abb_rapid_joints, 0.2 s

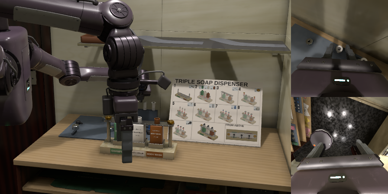R joints 0 135 -5 104 -71 42 109, 390 -469 368, 0 0 -100, 0 -100 0, 110. L joints 47 43 -26 39 -12 -74 -85, 576 690 127, -4 70 -71, 100 6 0, 39. Torso joints 758. Base. Camera 304 -1304 721, 15 95 -28, 99 -16 1
T_ROB_R: MoveAbsJ [0.1,134.7,-5.5,104.1,-71.5,41.9,108.9], vmax, fine, tool0;
T_ROB_R: g_MoveTo 110.0;
T_ROB_L: MoveAbsJ [47.1,42.9,-25.8,39.0,-11.9,-74.3,-84.9], vmax, fine, tool0;
T_ROB_L: g_MoveTo 39.1;
Set_torso [757.8];
Set_base [0.0,0.0,0.0];

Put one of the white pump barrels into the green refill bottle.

T_ROB_L: MoveAbsJ [47.2,42.8,-25.9,39.0,-11.9,-74.3,-84.9], vmax, fine, tool0;
T_ROB_L: g_MoveTo 21.1;
Set_base [0.2,0.0,0.0];
